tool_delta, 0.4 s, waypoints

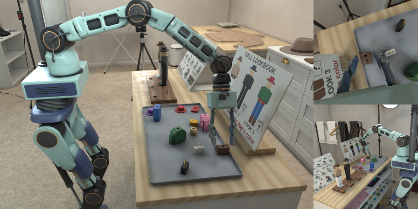R 238 527 740, 2 91 -42, -100 -1 -8, 58. Base. Camera 586, -1 45 89, 100 2 0

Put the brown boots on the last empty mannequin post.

R495500510501499500478 B500500500
